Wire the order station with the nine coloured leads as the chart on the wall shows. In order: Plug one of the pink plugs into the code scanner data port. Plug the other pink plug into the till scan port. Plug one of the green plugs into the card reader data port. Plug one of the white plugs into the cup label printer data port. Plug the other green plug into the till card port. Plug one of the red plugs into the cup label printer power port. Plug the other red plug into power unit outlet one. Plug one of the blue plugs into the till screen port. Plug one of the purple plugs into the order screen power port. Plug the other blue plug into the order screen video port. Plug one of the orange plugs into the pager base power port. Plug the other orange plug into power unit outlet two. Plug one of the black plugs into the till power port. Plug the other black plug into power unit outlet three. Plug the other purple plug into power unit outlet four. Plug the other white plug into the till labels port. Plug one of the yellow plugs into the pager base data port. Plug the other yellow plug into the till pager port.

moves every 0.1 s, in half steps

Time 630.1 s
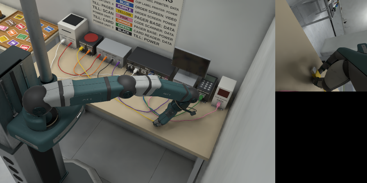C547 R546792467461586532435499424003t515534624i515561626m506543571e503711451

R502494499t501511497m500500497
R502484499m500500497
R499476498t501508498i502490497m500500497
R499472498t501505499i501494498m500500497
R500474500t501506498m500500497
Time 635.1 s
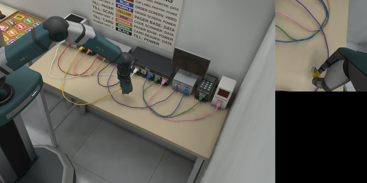C547 R501778512470580552540560431005t516533624i515561626m507544566e435664480

R505500496 B498500500
R507500495 B496500500
R507498495 B494500500
R512500493 B493500500
R516500492 B492500500
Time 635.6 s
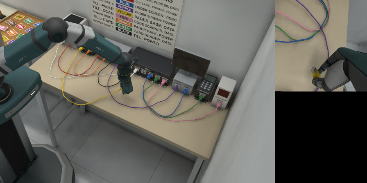C547 R501779511470580552540560431005t516533624i515561626m507544566e434666480

R516500492 B491500500
R517498489 B489500500
R521500488 B487500500
R524500489 B486500500
R523500487 B486500500
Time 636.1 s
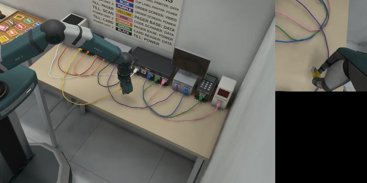C547 R501778512470580552540560431005t516533624i515561626m507544566e431669481

R527500486 B485500499
R528498483 B485500499
R527498486 B484500500
R527500486 B484500500
R529500485 B483500500
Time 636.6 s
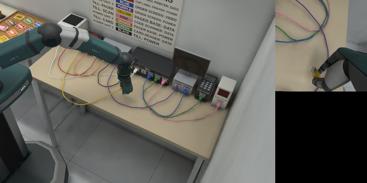C547 R501778511470580552540560431005t516533624i515561626m507544566e427674483

R529500485 B483500500
R529500485 B483500500
R527500486 B484500500
R527500486 B485500500
R527500486 B486500500
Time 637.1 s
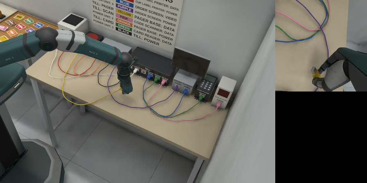C547 R500778511470580552540560431005t516533624i515561626m507544566e423681485

R525500487 B486500500
R521500488 B487500499
R517500489 B488500499
R517500489 B489500500
R516500492 B491500500
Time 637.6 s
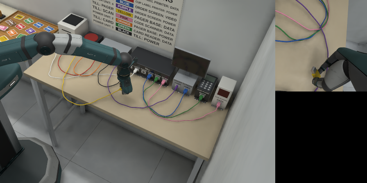C547 R500778511470580552540560431005t516533624i515561626m507544566e419688486

R514500493 B492500500
R512500493 B494500500
R507500495 B495500500
R504500499
R502500499
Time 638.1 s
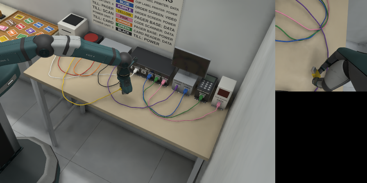C547 R500778511470580552540560431005t516533624i515561626m507544566e418692487

hold
hold
hold
R503492497501482491500
R509488495502462482500
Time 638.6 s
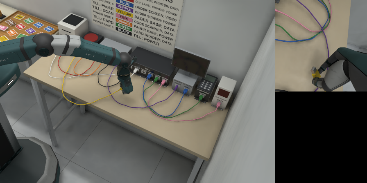C547 R501778511469581550549559435005t516533624i515561626m507544566e417690487

R510490492501452478500t499507498i501493498
R511500490498448477500t499508498i501491498m500500499
R513504489495448474500t500509498i502490498
R513504489493450475500t501510498i502489497m500501498
R511504490490450474500t501511497i502488496m500501498
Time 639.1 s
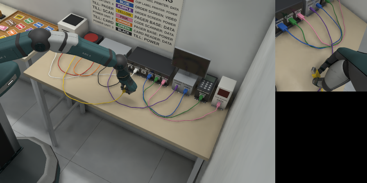C547 R504778508468589533582544462004t515534624i516561626m507544565e416683485

R511506490489450474500t501512496i501487495
R508508493486450473500
R506510498484452474500i502487496
R501510504484452474500
R497514510482452475500
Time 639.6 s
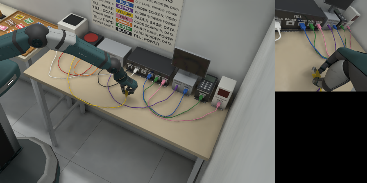C547 R506781506481598508598519501004t515534624i515561626m507545563e414678485

R492516518480452475500
R486518526480454475500t501508498i501490497m500500499
R480522533480456475500t501507498i501492497
R480522533481460477500t501505499i501493498m500500501
R487514522488474485500i501494498m500499502
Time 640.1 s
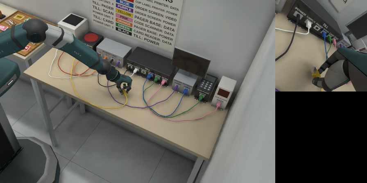C547 R503786512507599485590500543005t515533624i515561626m507545563e411675489

Rm500499503
hold
R498500501
R498502501
R498510501t500504499i501495499m500500501
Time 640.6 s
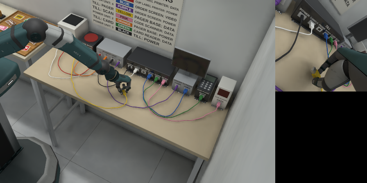C547 R503787513508598484590500544005t516533624i515561626m507544565e411674490

R500520500m500500502
R501520502
R500516500
R498512501
R500510500
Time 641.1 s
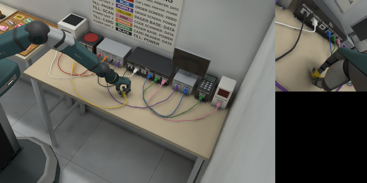C547 R503791513508599485590500544005t515533624i516561626m507544567e413678490

R500506500
hold
hold
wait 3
R497502499
hold
